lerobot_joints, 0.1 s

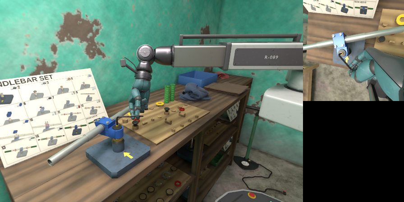R joints -54 89 163 25 -83 68, 334 618 161, -77 38 -50, 55 3 -83, 1, tips 15 40 121, 24 59 122, 7 54 122, -8 29 64, -17 31 56. Torso joints 687. Base. Camera -169 892 433, 78 -52 -36, -55 -83 2
{"j1.pos": -54.3, "j2.pos": 88.7, "j3.pos": 162.8, "j4.pos": 25.1, "j5.pos": -83.2, "j6.pos": 68.4, "grip.pos": 1, "thumb_x.pos": 15.0, "thumb_y.pos": 40.4, "thumb_z.pos": 121.4, "index_x.pos": 23.6, "index_y.pos": 59.1, "index_z.pos": 122.1, "middle_x.pos": 6.8, "middle_y.pos": 53.8, "middle_z.pos": 122.1, "ring_x.pos": -8.2, "ring_y.pos": 28.8, "ring_z.pos": 64.1, "little_x.pos": -17.4, "little_y.pos": 30.6, "little_z.pos": 56.5, "t1.pos": 686.9, "forward.pos": 0.0, "left.pos": 0.0, "turn_left.pos": 0.0}

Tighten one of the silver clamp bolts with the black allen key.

{"j1.pos": -54.3, "j2.pos": 88.7, "j3.pos": 164.8, "j4.pos": 25.1, "j5.pos": -83.5, "j6.pos": 67.8, "grip.pos": 0, "thumb_x.pos": 14.6, "thumb_y.pos": 52.6, "thumb_z.pos": 116.8, "index_x.pos": 23.7, "index_y.pos": 56.0, "index_z.pos": 121.2, "middle_x.pos": 5.4, "middle_y.pos": 43.2, "middle_z.pos": 116.3, "ring_x.pos": -7.9, "ring_y.pos": 28.4, "ring_z.pos": 63.7, "little_x.pos": -16.8, "little_y.pos": 30.6, "little_z.pos": 56.9, "t1.pos": 686.9, "forward.pos": 0.0, "left.pos": 0.0, "turn_left.pos": 0.0}
